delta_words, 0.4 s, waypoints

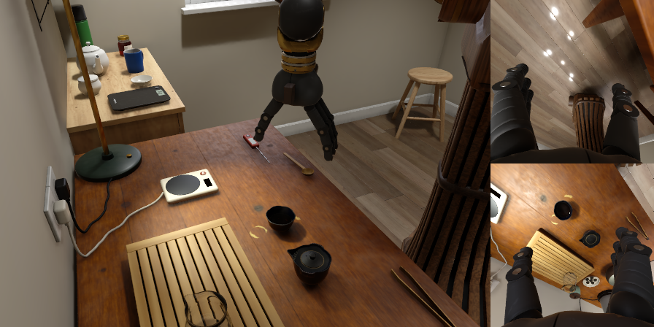R 88 364 639, 0 100 0, 92 0 -39, 126, tips 0 -75 145, 23 74 147, 0 74 147, -23 74 147. L 652 603 143, 0 100 0, -92 0 39, 126, tips 0 76 145, 23 -74 147, 0 -74 147, -23 -74 147. Camera 628, -1 54 84, 100 3 0

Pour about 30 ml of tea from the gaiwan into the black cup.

R up 9 L up 10
